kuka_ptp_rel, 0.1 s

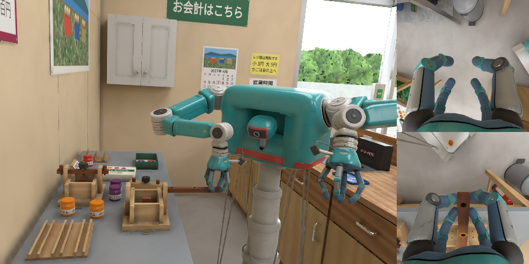R joints 68 28 -74 116 69 -93 94, 321 -54 898, 3 -1 -100, 100 9 3, 25, tips 0 -18 123, 20 0 122, 0 20 123, -18 0 122. L joints 61 95 -61 129 -107 72 -30, 421 408 1029, 40 13 -91, 11 -99 -9, 44, tips 0 29 123, 29 0 123, 0 -29 123, -29 0 123. Torso joints 480. Base. Camera 1294 633 1332, -76 -62 -19, -64 77 6

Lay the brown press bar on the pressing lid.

R: PTP_REL {A1 -0.05, A2 0.27, A3 0.06, A4 -0.13, A5 0.03, A6 0.11, A7 -0.39}
R: GRIP(9.8)
L: GRIP(44.7)
